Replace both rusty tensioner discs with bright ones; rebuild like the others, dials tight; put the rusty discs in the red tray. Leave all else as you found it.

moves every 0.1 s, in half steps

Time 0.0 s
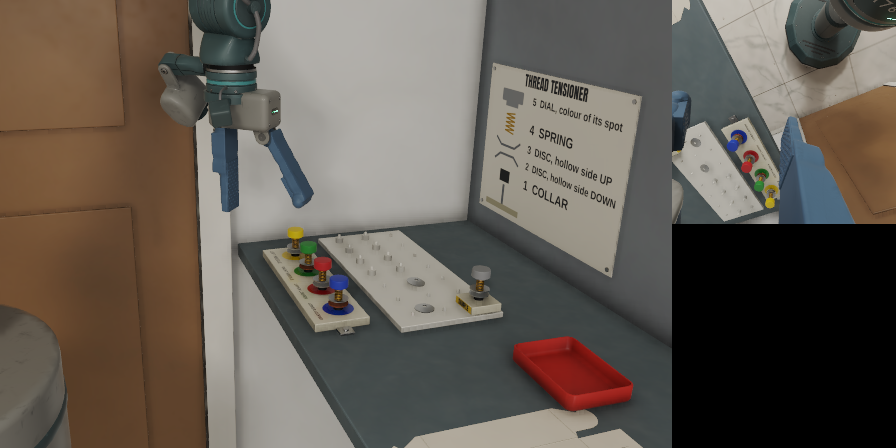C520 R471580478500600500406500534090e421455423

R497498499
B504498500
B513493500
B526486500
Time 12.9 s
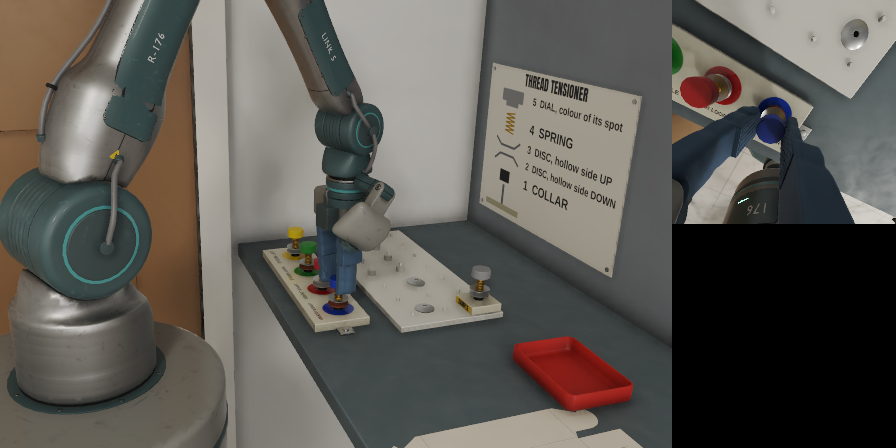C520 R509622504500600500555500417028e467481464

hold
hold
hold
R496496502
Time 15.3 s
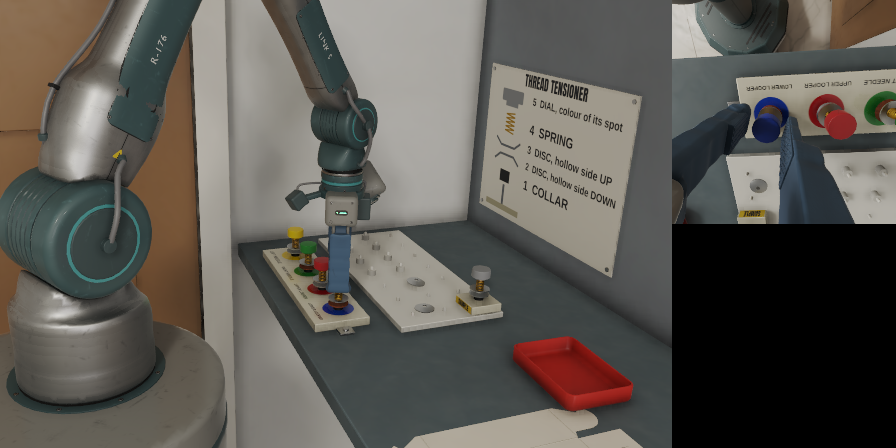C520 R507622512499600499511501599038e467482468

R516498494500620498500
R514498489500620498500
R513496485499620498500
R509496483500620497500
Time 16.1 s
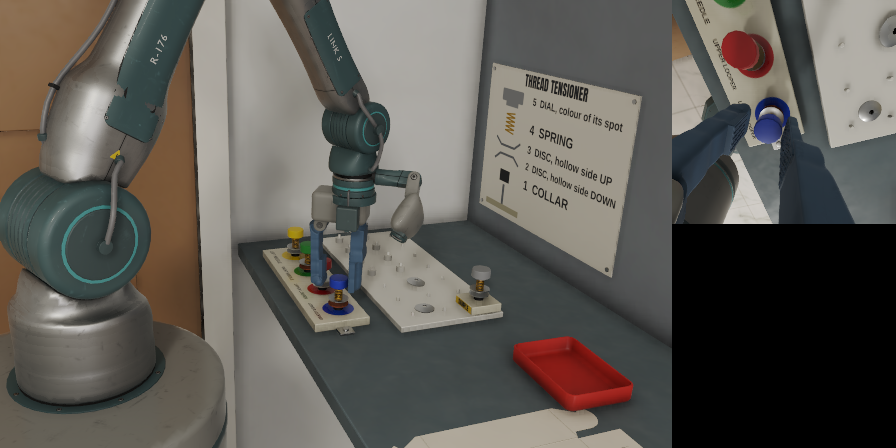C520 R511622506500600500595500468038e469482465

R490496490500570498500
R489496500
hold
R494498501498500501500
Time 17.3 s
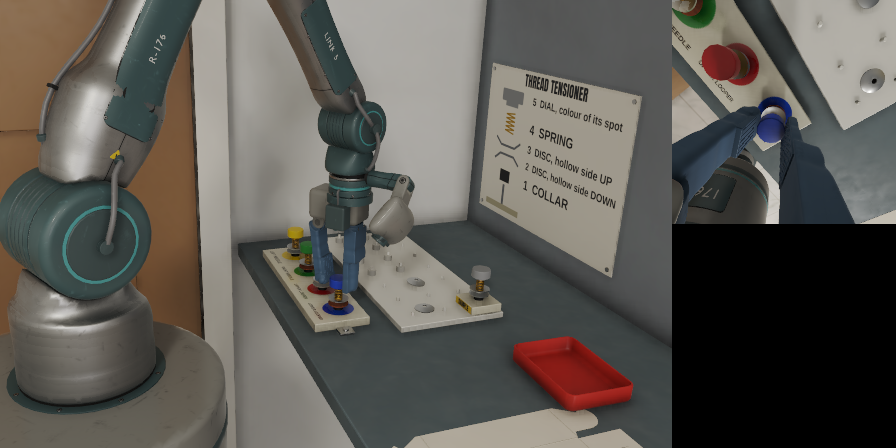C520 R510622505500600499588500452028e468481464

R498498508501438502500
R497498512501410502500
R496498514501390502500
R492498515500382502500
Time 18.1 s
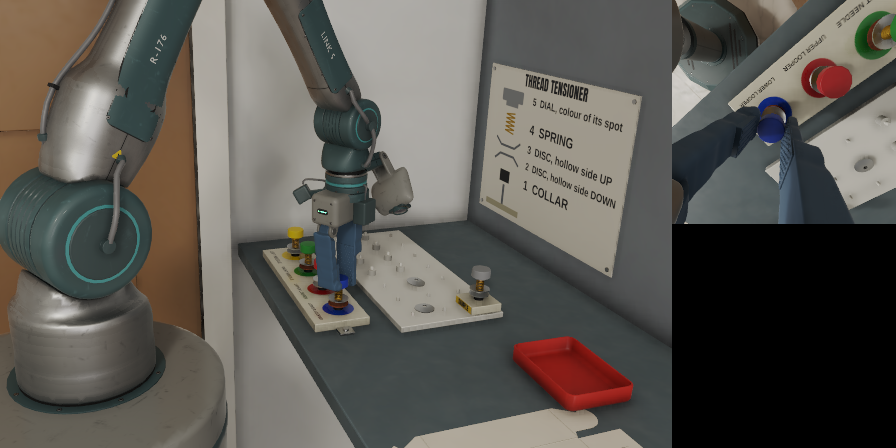C520 R509622510501600500548499588028e467482466

R481498504500380503500
R481498501499380503500
R481498497498380502500
R482498495498380502500
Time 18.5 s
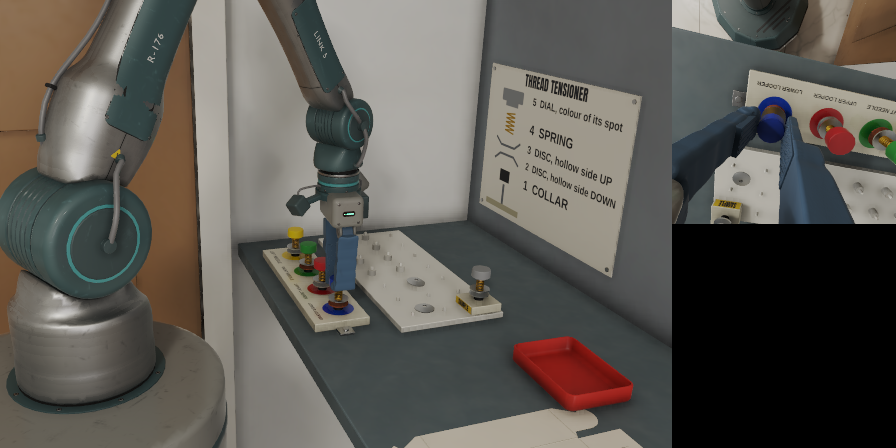C520 R506621511501600501463500593028e466481466

R484498491498380501500
R486498488497380501500
R489498488499380502500
R492498486498382501500
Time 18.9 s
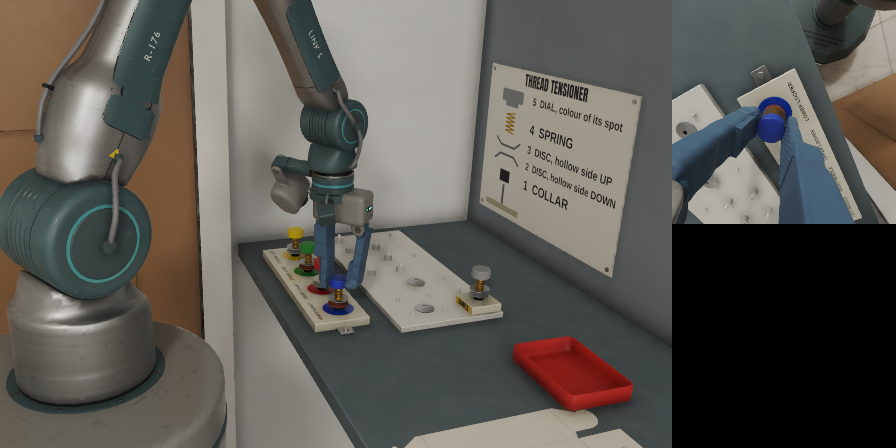C520 R504621508501600501405500530028e465481465

R495498485498382501500
R499498486498382500500
R500498486498382500500
R505498489498382501500
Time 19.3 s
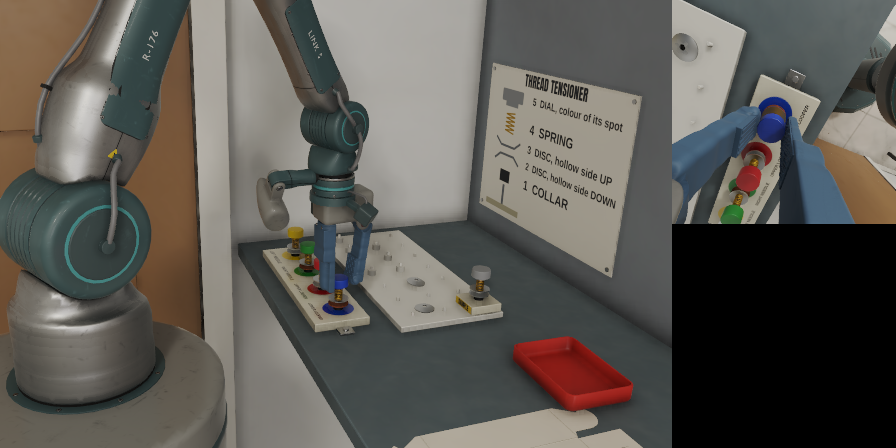C520 R504621505500600501416501446028e465480463

R507498490497382501500
R508498494497382500500
R509498495497380500500
R511498499497380499500
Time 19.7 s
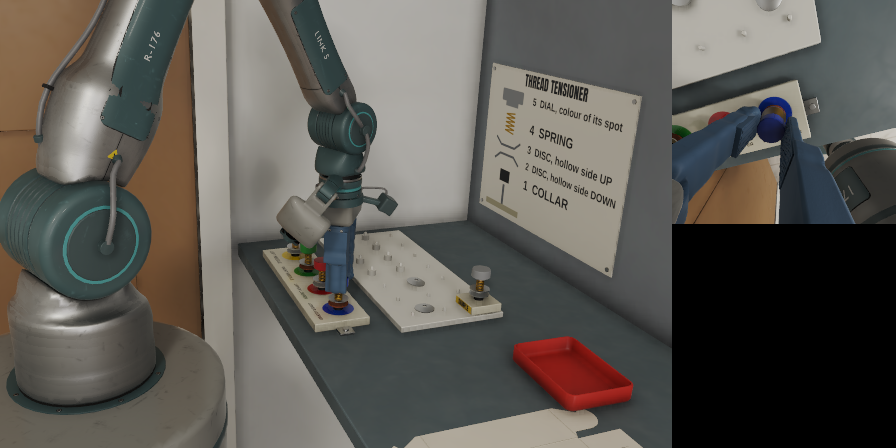C520 R507621504500600501489501401028e466480463

R511498502498384498500
R508498504498400500500
R505498505498422500500
R500498504498456499500
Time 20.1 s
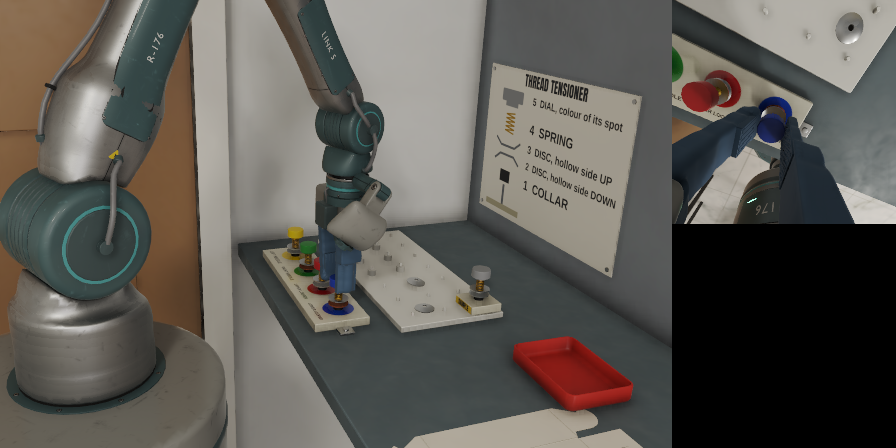C520 R509621504499600500553500415028e467481463

R498498503498484499500
R496498502
hold
R496498502499502497510
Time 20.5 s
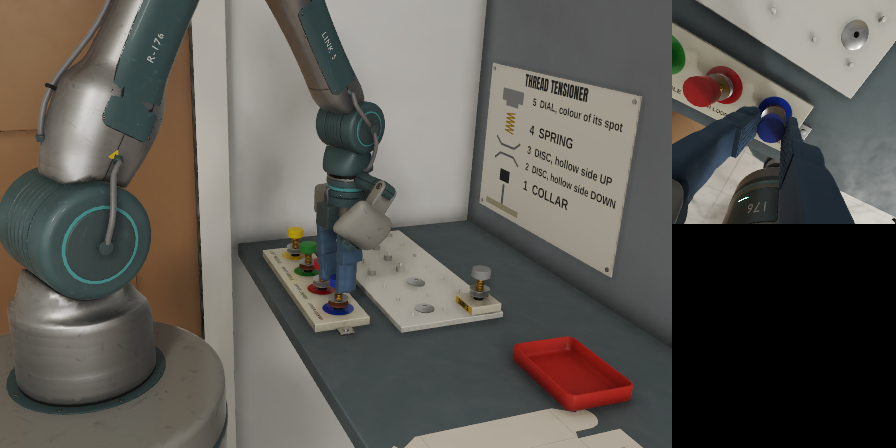C520 R509621504500600500555500417028e467481464

hold
hold
R496498502500500500500
hold
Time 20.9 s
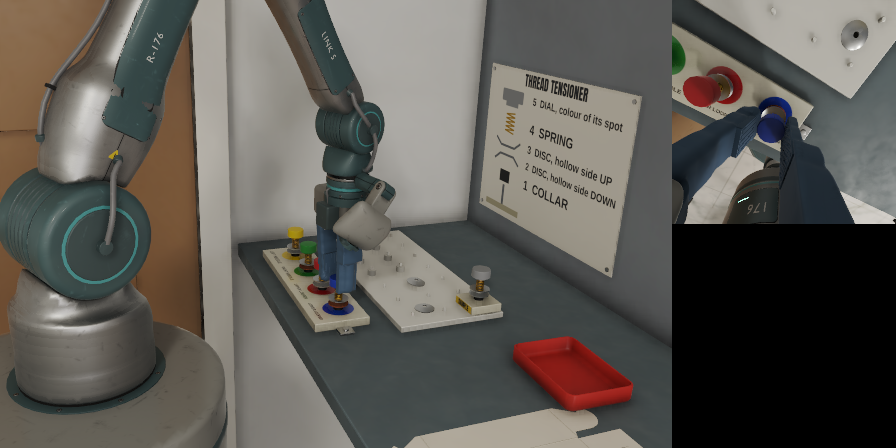C520 R509621504500600500555500417029e467481463

hold
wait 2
R496498502
R498498499
R499498494500510500500
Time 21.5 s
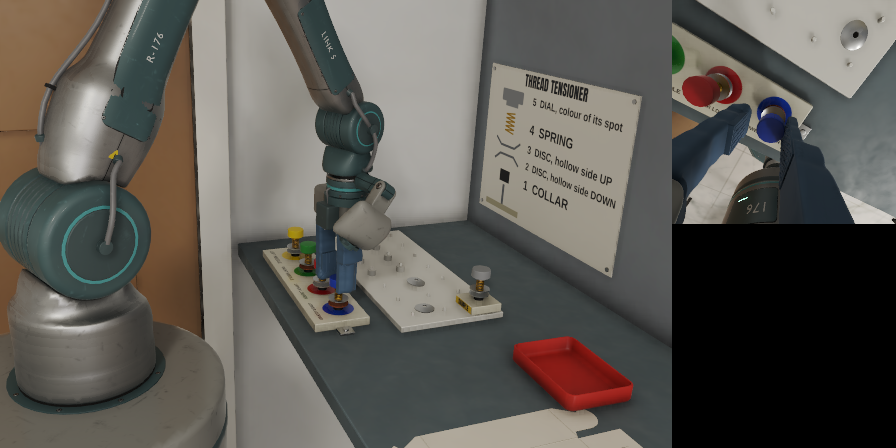C520 R509621504500600500556500417038e467481463

R493498493500552500500
R485498490500596500500
R480498495499616497500
R480496500498620498500
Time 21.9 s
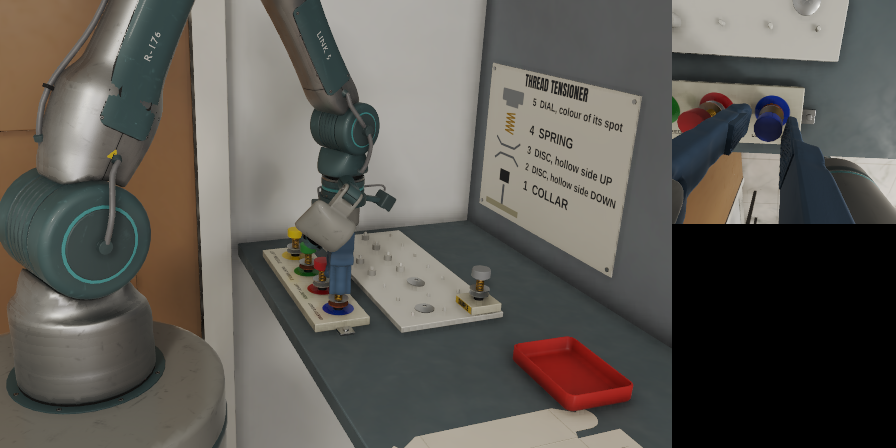C520 R507621503500600500500500400038e466480463

R480498504500620500500
R481498507500620500500
R485498510500620500500
R486498514500620500500
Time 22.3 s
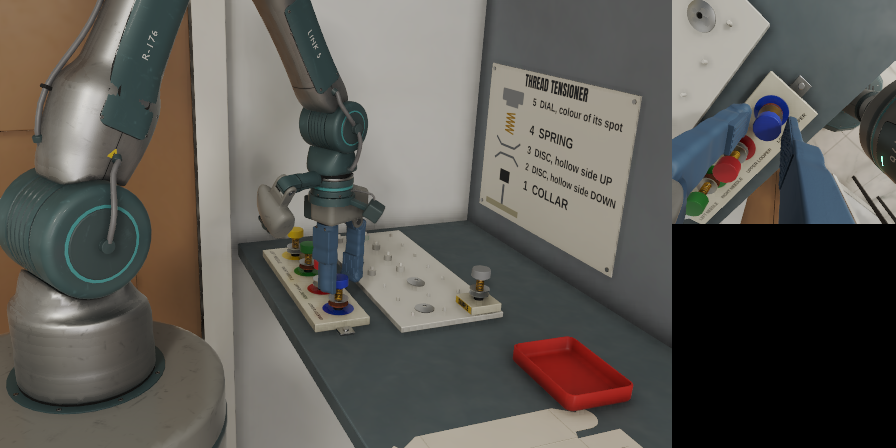C520 R503621505500600499422500438038e464480463

R492498517501620498500
R496498518501620498500
R498496518500620500500
R502498516500620500500
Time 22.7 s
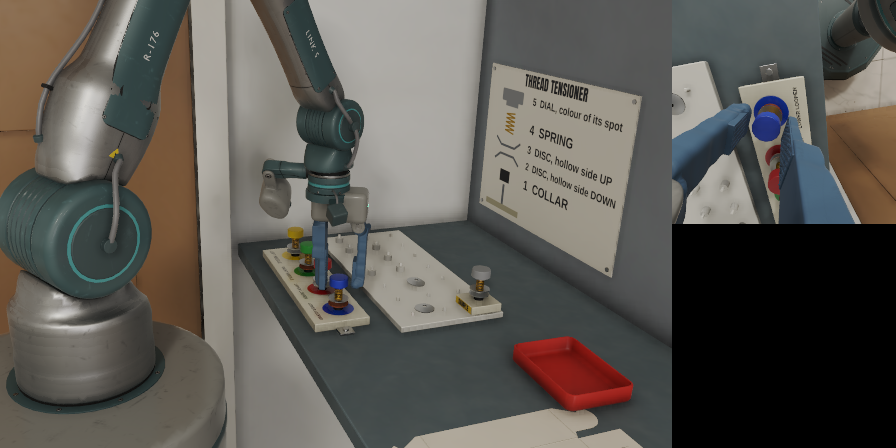C520 R502621509500600499402500522038e464481465

R507498515502620498500
R510498513502620499500
R513496510502620499500
R516498505500620500500
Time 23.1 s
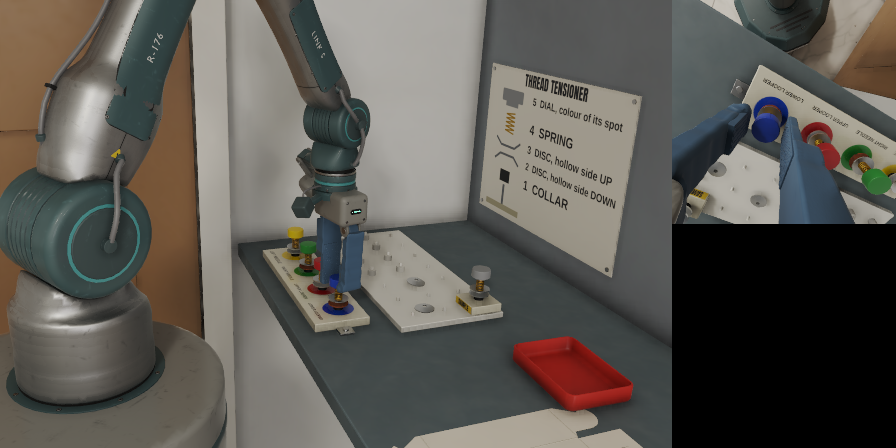C520 R505621512500600500456500590038e466482467

R517498502501620498500
R517498498500620498500
R516496496500620498500
R514496491500620498500
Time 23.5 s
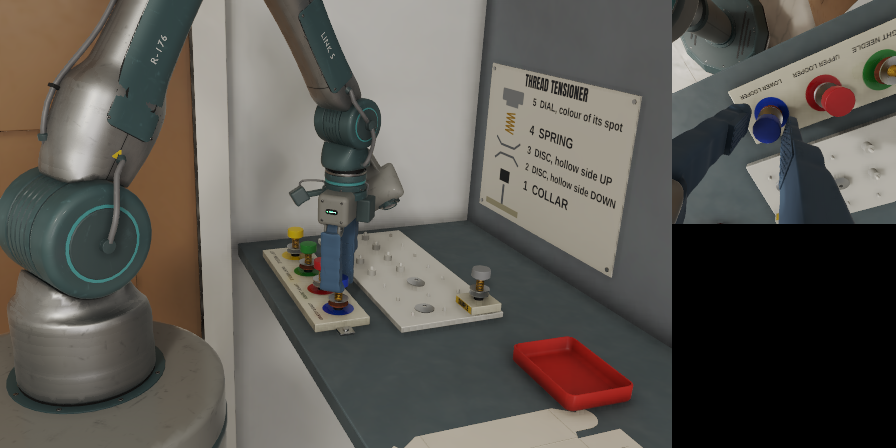C520 R509621512500600500543500590038e468482467

R511498486499620498500
R509498483499620498500
R507498482500620500500
R503498481500620500500
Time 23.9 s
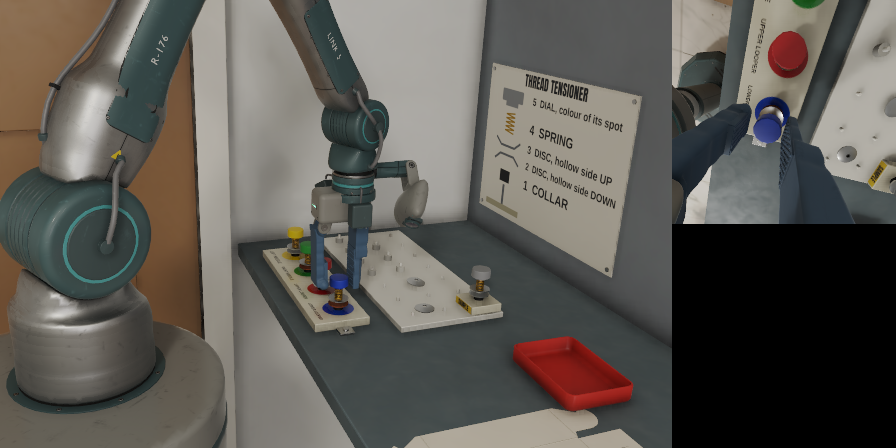C520 R511621508500600500597500523038e469482466

R496498481499620498500
R492496484498612498500
R490496492500570500500
R490498498500524500500
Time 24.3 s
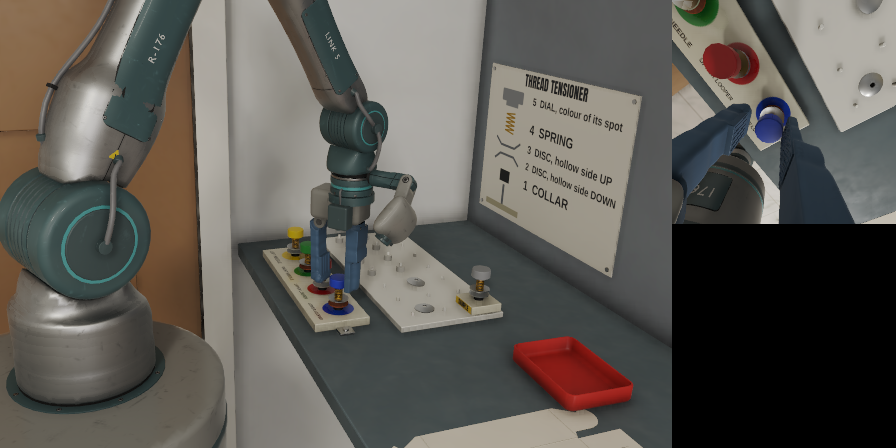C520 R510621505500600500587500450038e468481464

R491498501
hold
hold
R494498501500500500462
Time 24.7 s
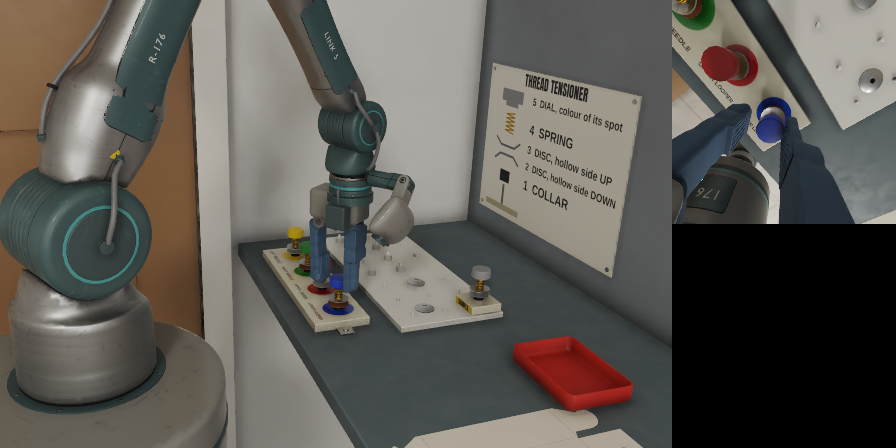C520 R510621505500600500586500449038e468481464

hold
hold
hold
R495498503501482502500
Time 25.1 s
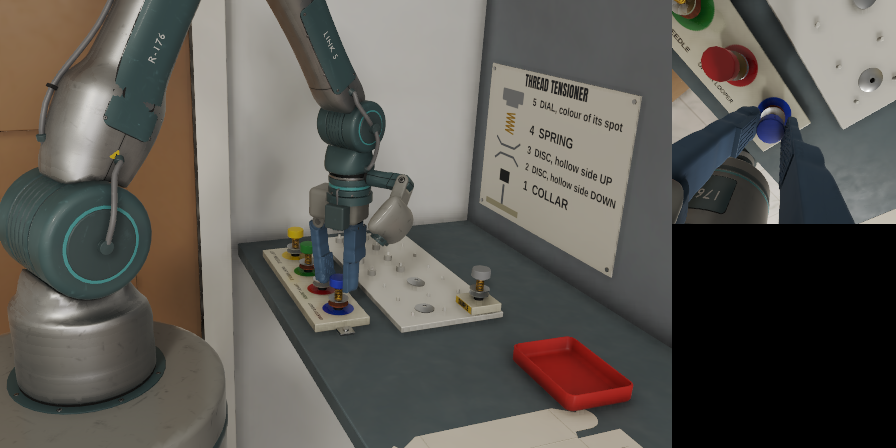C520 R510621506501600500586499448028e468481464

R496498505501452502500
R496498509499422503500
R496498512499398503500
R493498514500386502500
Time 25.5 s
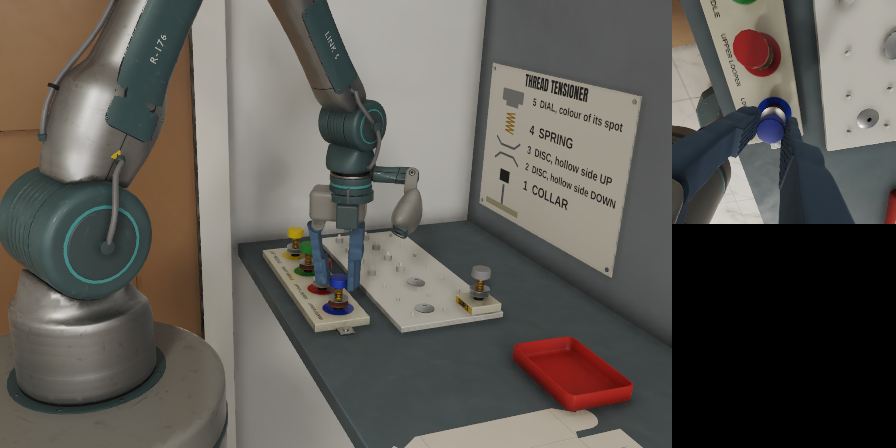C520 R511621507501600499600499498028e468482465

R490498512502382502500
R488498512501380504500
R485498509500380504500
R484498508500380503500
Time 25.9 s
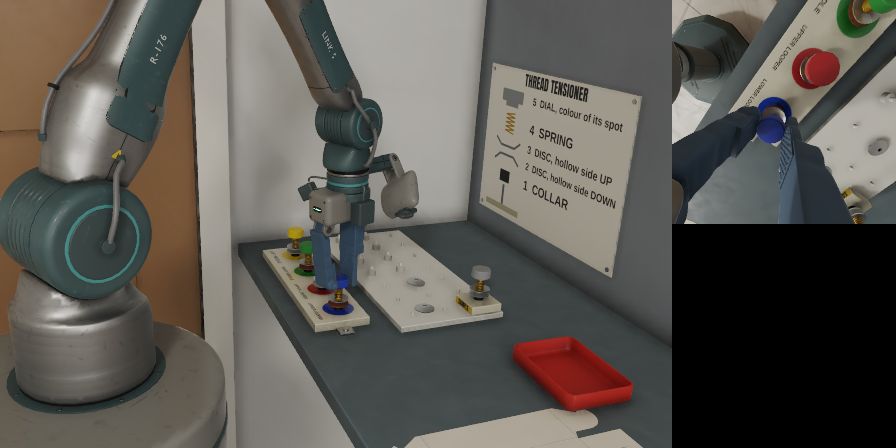C520 R509621510501600500566499575028e467482466

R483498505500380503500
R482498501499380503500
R483498499499380502500
R484498495498380502500
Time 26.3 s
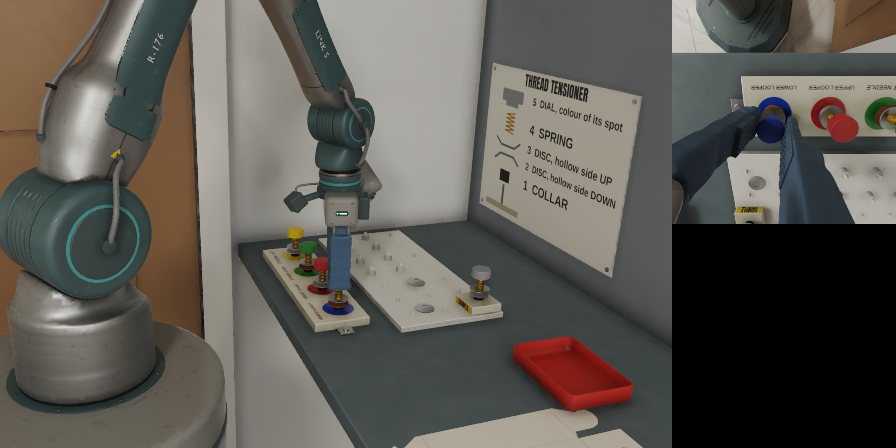C520 R506621511501600501483499599028e466481466

R485498493498382502500
R487498490497382501500
R488498489499382502500
R492498488499382501500
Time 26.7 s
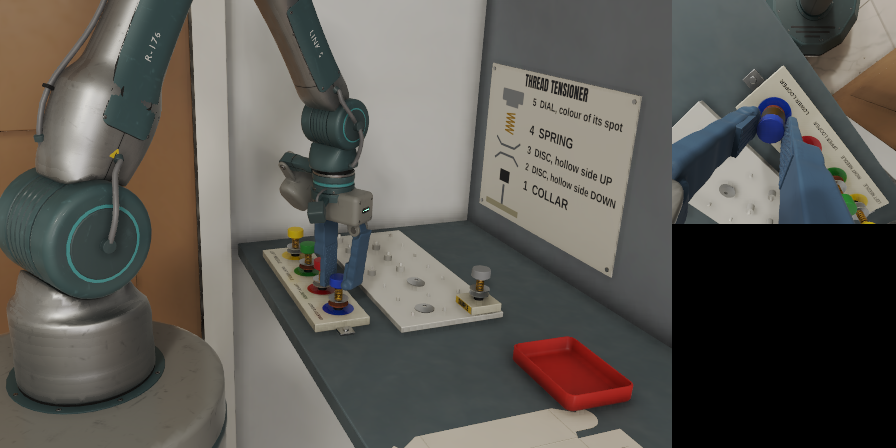C520 R504621509500600501413500550028e465481465

R495498487498382501500
R498498488498382501500
R501498488500382500500
R504498488500382500500
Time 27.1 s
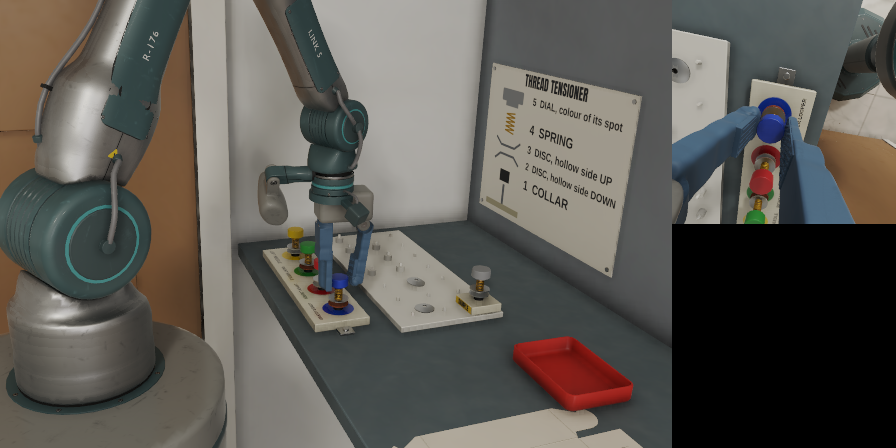C520 R504621506500600500406500465028e465480464

R505498491500382500500
R507498493500382500500
R510498496500380500500
R509498499500380500500
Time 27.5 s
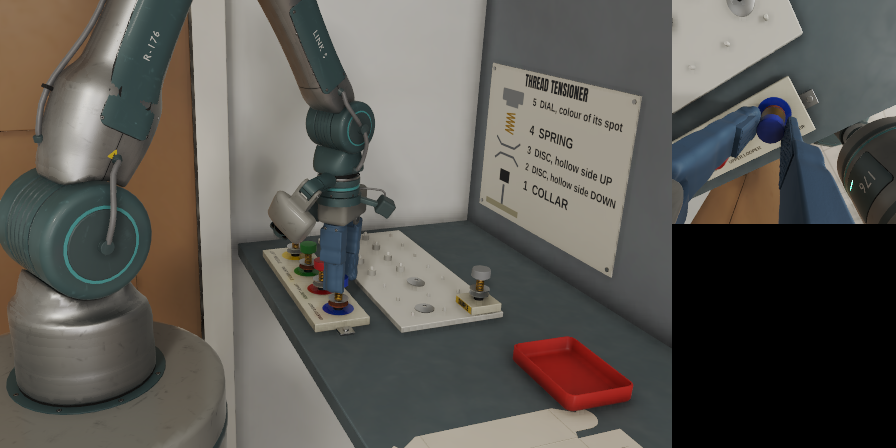C520 R506621504500600500467500405028e466480463

R509498501500382500500
R508498503500392500500
R506498505500408500500
R501498504500438500500
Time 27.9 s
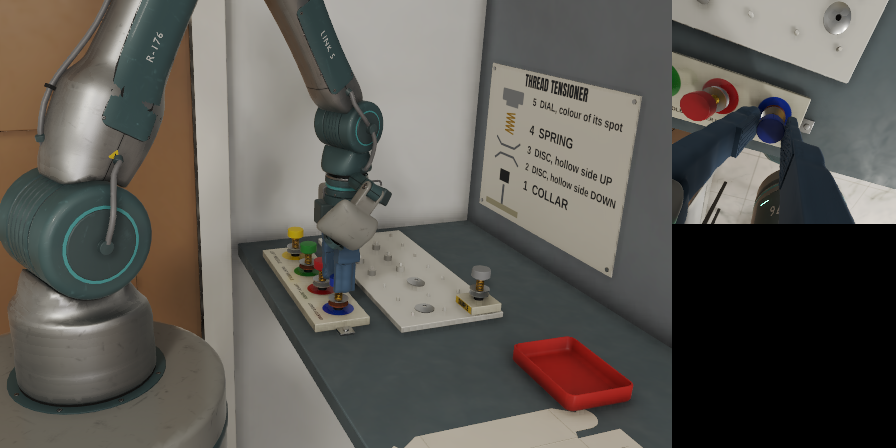C520 R509621504500600500544500410028e467481463

R496498503500472500500
hold
hold
R494498501500500500510
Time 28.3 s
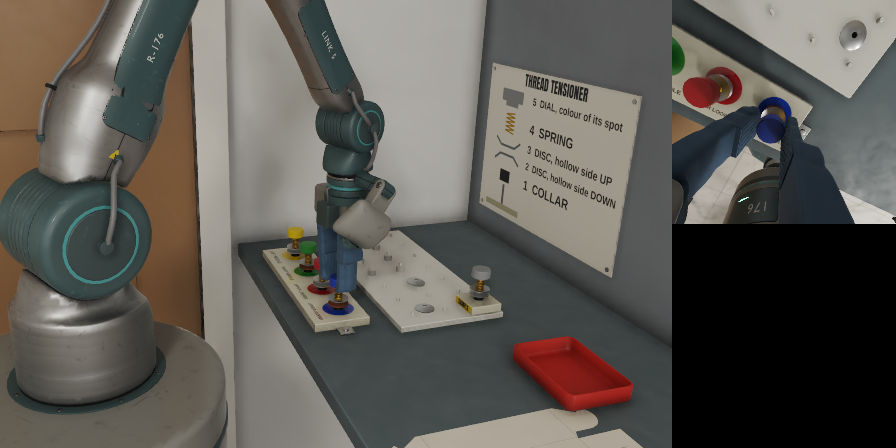C520 R509621504500600500555500417028e467481463

hold
hold
hold
hold
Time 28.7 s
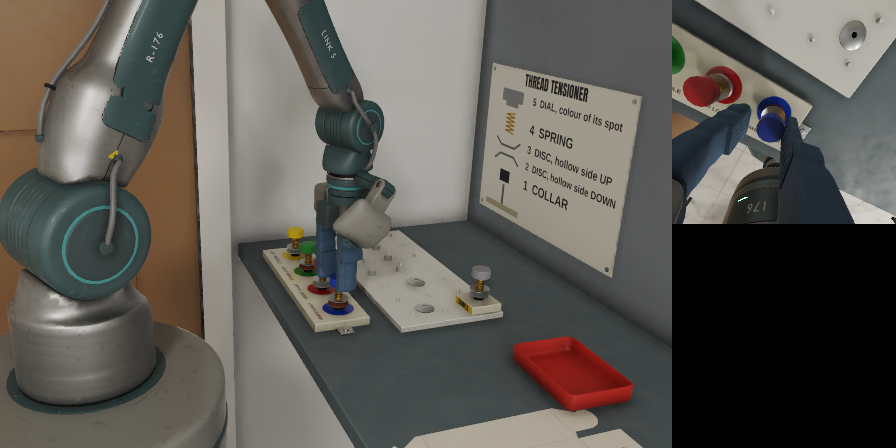C520 R509621504500600500555500417038e467481463

R497500498
R499500494500510500500
R493500493500550500500
R485498491501594498500
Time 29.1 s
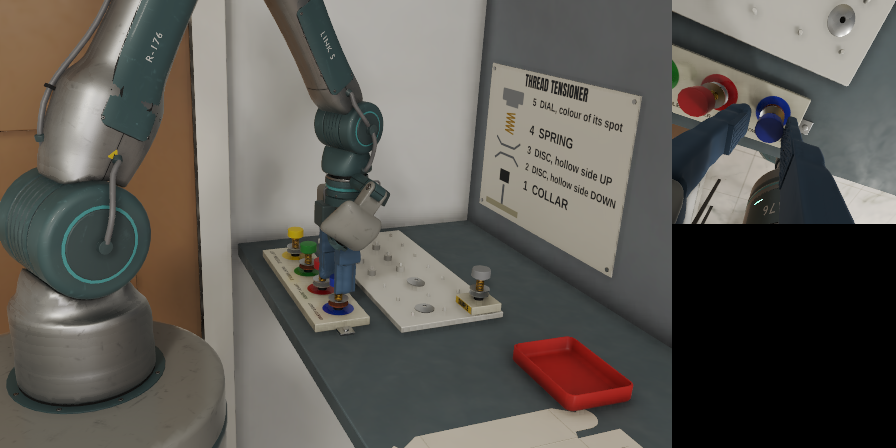C520 R508621503500600499533500406038e467481463

R480496495501616498500
R480496499500620500500
R480498504500622500500
R481498508500622500500
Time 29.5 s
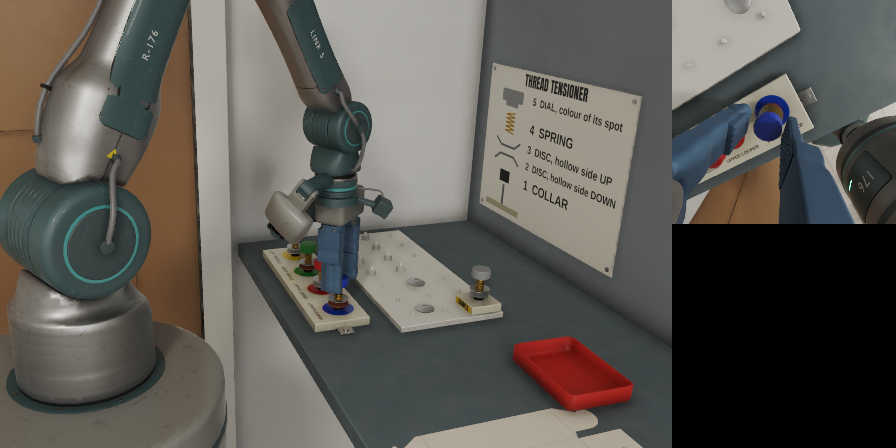C520 R504621504500600500447500415038e465480463

R484498512500620500500
R487498513500620500500
R490498515500620500500
R494498517501620498500
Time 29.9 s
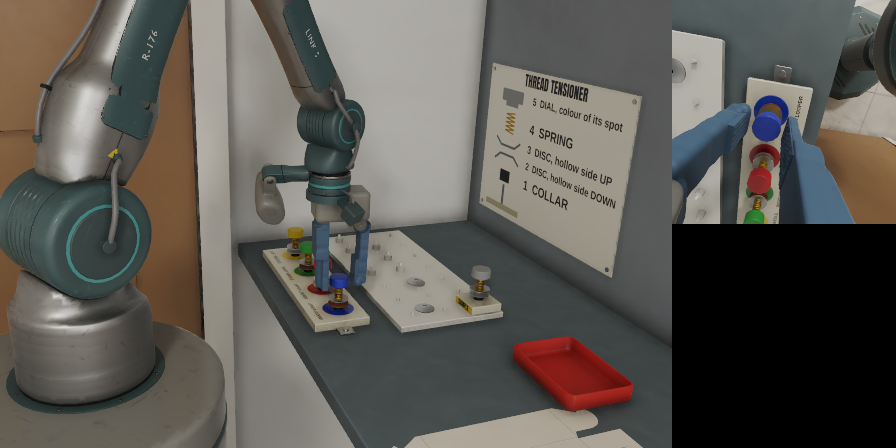C520 R502621507500600500401500489038e464480464

R500498518500620498500
R504498516500620500500
R507496515500620500500
R511496513502620499500
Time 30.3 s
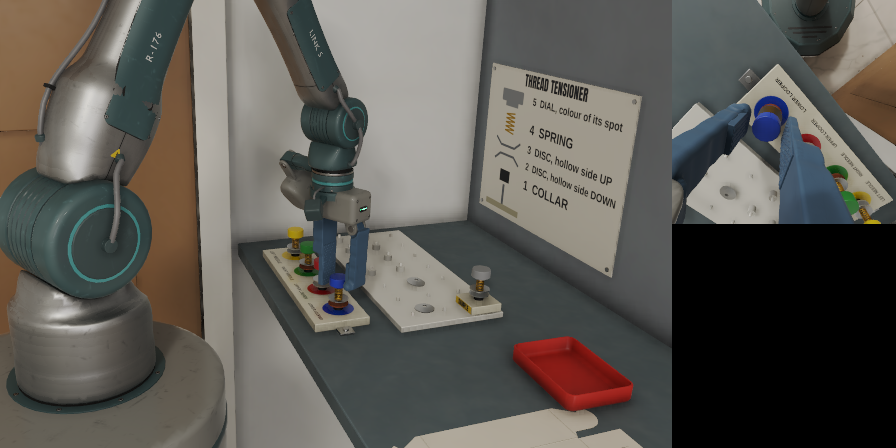C520 R503621511500600499429500571038e465481466

R513498510500620497500
R515498507500620497500
R516498503501620498500
R517496498500620498500
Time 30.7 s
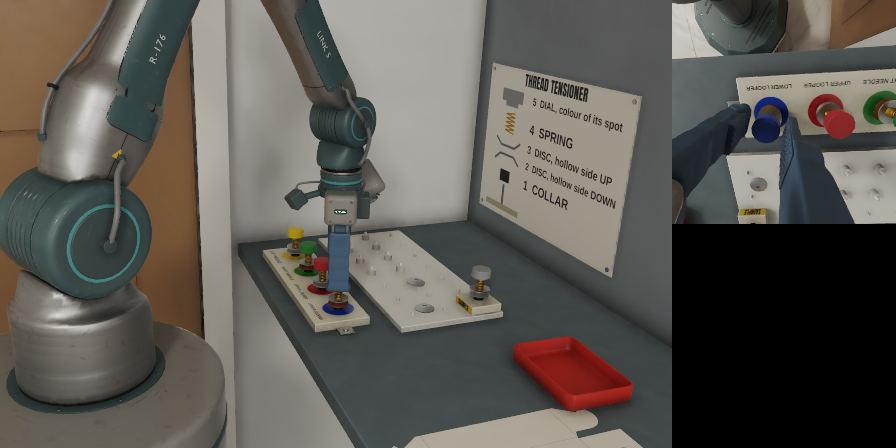C520 R507621512500600500511500599038e467482467

R516496494500620500500
R514498491500620500500
R513498485499620498500
R509498483499620498500
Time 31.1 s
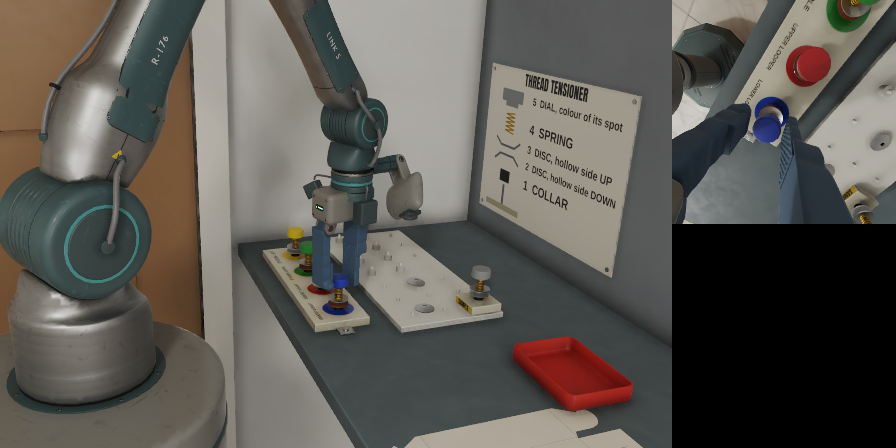C520 R511621510500600500585500553038e469483467

R504498483500620497500
R501498480499620497500
R496496481499620498500
R494496482500612500500
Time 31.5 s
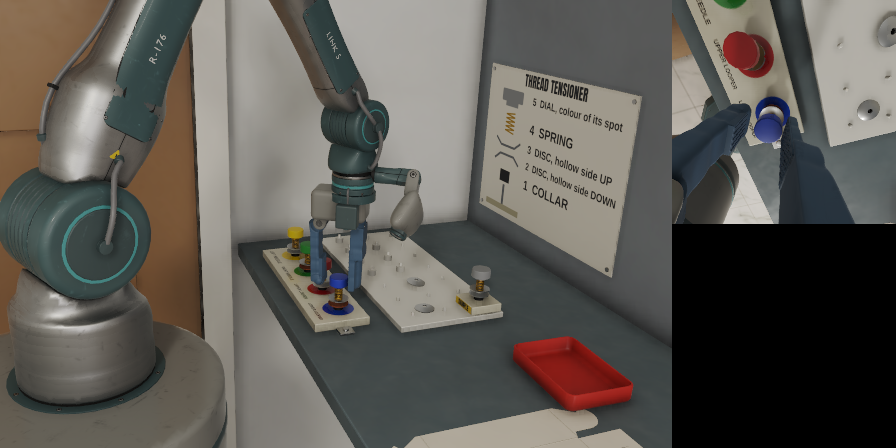C520 R511621506500600500595500468038e468482465

R490498492500570500500
R489498500
R492498502
hold
hold
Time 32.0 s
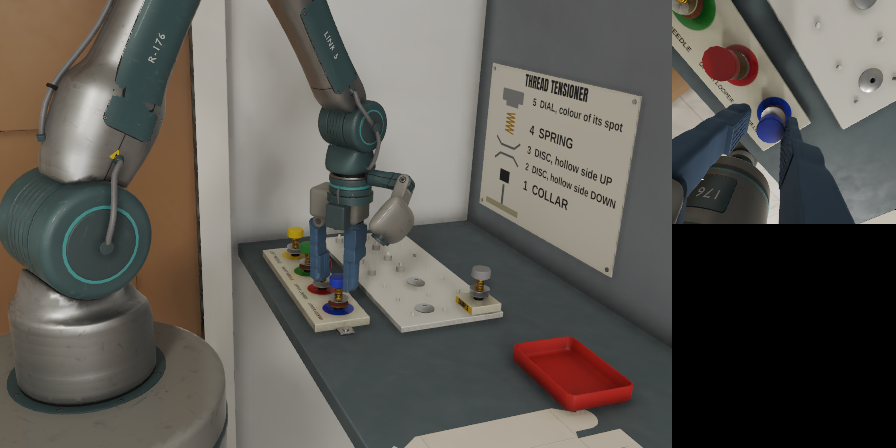C520 R510621505500600500586500449038e468481464

R494498501500500500462
hold
hold
hold
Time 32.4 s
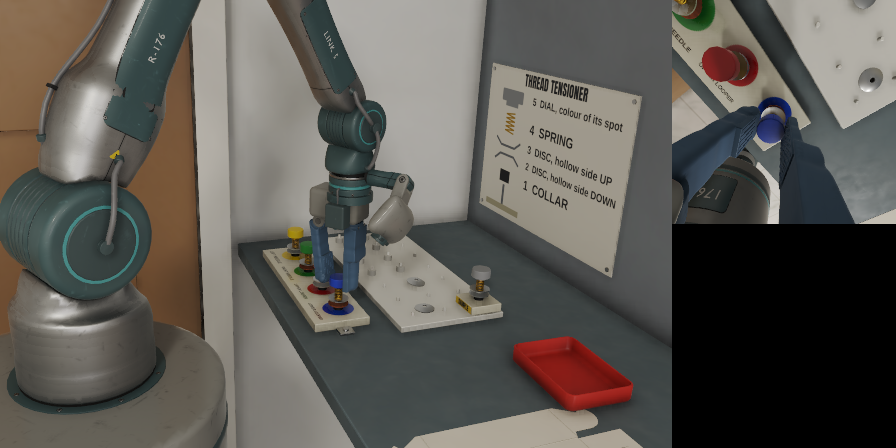C520 R510621505501600500586499448028e468481464

hold
hold
R495498503501482502500
R496498505501452502500
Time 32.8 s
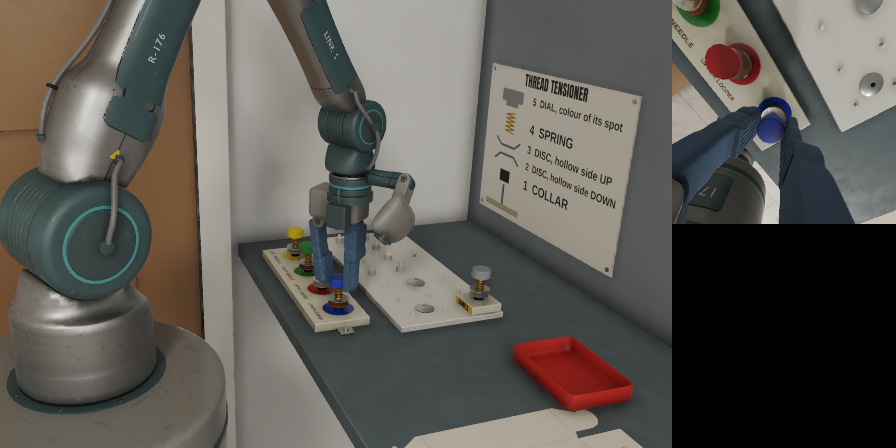C520 R510621506500600500590499457028e468481464

R496498509501422502500
R496498512501398502500
R493498514500386502500
R490498514500380502500
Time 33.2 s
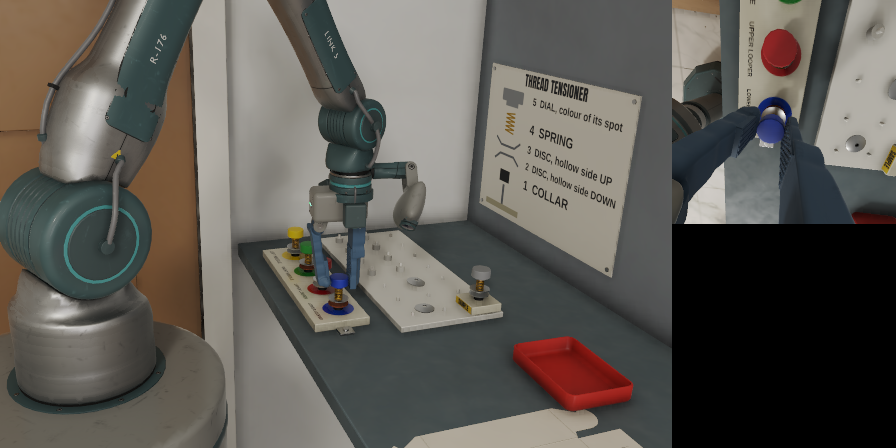C520 R510621508501600500596499530028e468482465

R488498512500380502500
R487498510501380503500
R484498508500380503500
R483498505500380503500
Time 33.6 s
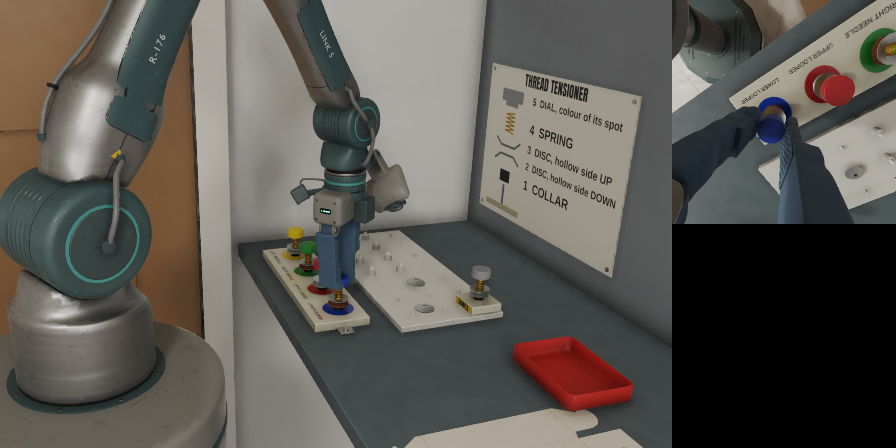C520 R508621511501600500537499593028e467482466

R483498502499380503500
R483498499499380502500
R484498497498382502500
R485498493498382502500
